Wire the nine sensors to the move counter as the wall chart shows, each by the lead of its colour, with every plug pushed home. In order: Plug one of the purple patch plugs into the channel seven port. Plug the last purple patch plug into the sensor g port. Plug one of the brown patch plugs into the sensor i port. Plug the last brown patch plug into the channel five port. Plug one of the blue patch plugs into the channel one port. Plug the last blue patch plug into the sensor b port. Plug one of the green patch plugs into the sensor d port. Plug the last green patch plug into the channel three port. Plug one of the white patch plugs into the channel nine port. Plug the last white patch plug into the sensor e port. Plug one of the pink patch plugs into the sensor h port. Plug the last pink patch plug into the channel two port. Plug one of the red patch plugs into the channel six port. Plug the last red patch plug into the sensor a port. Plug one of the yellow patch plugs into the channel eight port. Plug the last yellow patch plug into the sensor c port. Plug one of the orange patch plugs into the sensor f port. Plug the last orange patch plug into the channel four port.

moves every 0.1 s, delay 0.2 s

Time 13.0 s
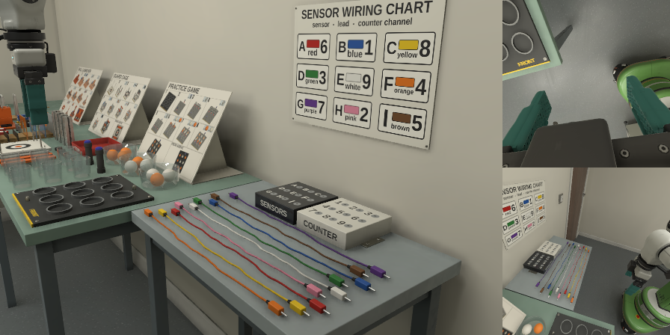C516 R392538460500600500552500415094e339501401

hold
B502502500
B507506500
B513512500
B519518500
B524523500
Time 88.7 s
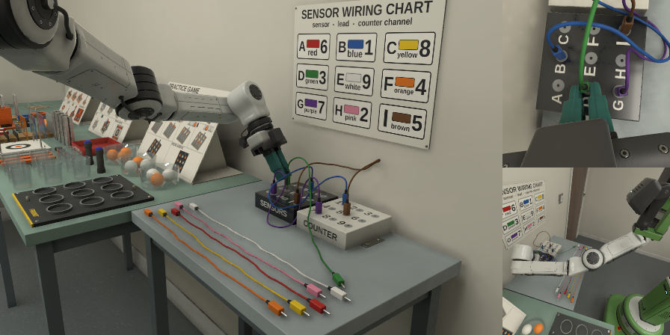C516 R519588519542584466437500422011e436528481

R500510499
R500514500
R500512500
hold
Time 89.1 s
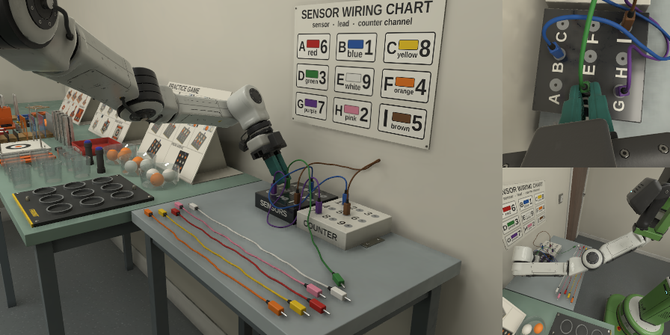C516 R518591519543583465437500422011e437529481

hold
R501502499
R501499499
R501498500
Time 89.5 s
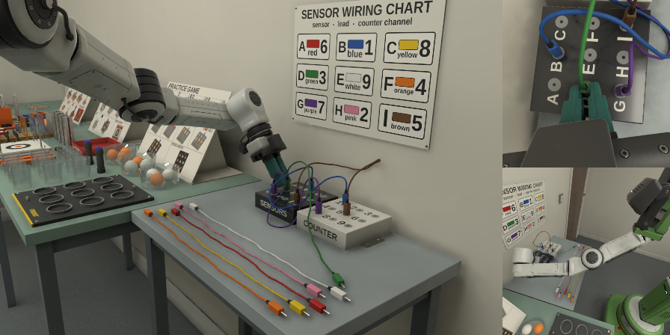C516 R518591519543583465437500422011e438529481

hold
hold
R500498500500500499515
R500498500500500499510
hold
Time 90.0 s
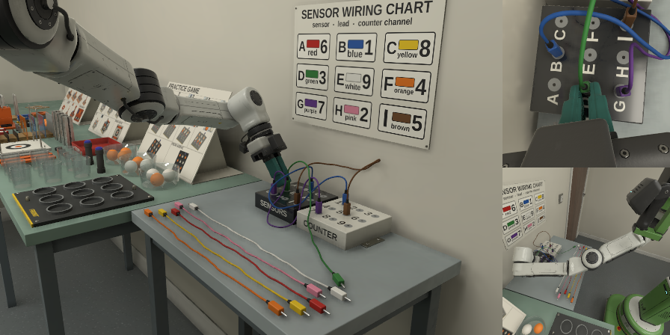C516 R519591519542584466437500422011e437529481

hold
hold
R500500500
R499495500
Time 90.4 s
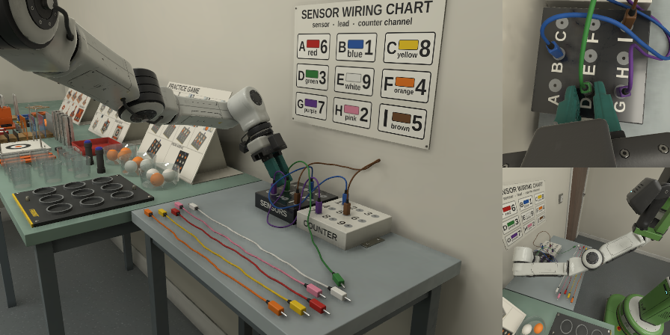C516 R519591519543584466437500422021e437529481

R497487501
R495475498500497501500e480494507
R495464491501493502500e468494509
R496463486502486503500
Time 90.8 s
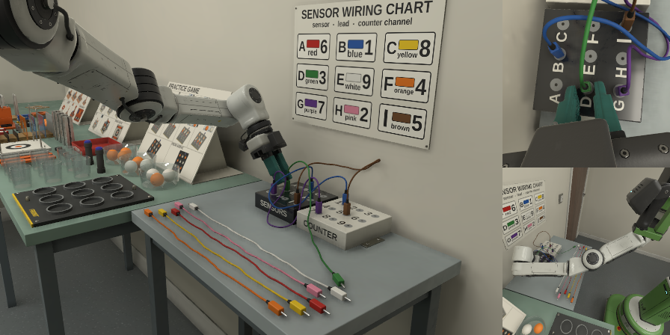C516 R518586519543584467439500421021e433528482

R498471483503476505500
R500480480503469507500
R501483476502467508500
R503485473501466509500e491488505
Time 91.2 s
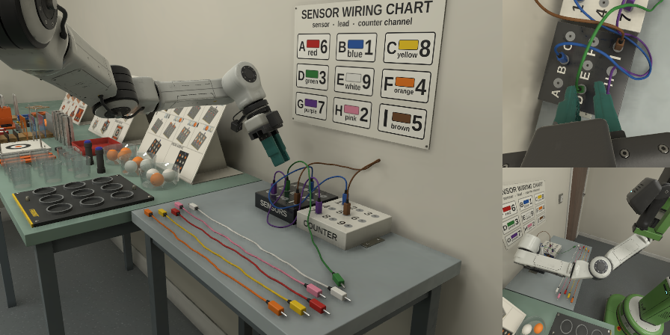C516 R517574514545588481461500408021e417528484

R504488470500467511500e503483507
R505490466498467512500e516483507
R506492463497467512500
R507494461496468513500
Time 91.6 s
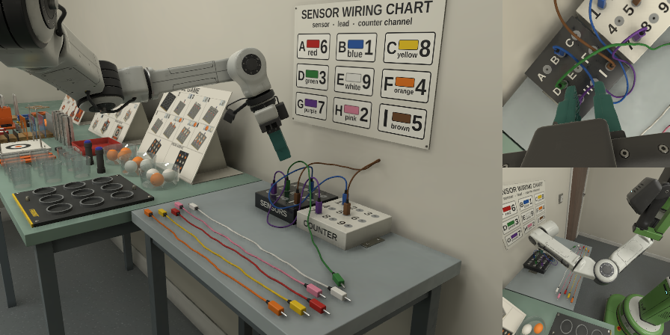C516 R518568502535594503509500400021e418522486

R508497458494468513500
R509499455492469513500
R509502453490469513500e543500491
R509504452488470513500e541504488
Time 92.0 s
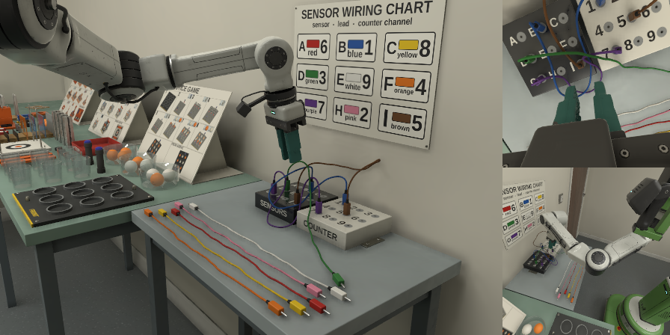C516 R521566482512599508558499418021e433520486

R510506451486471513500e536505487
R510509450483472511500e529507487
R510511450481472510500e521516485
R510513451479473508500e514526483
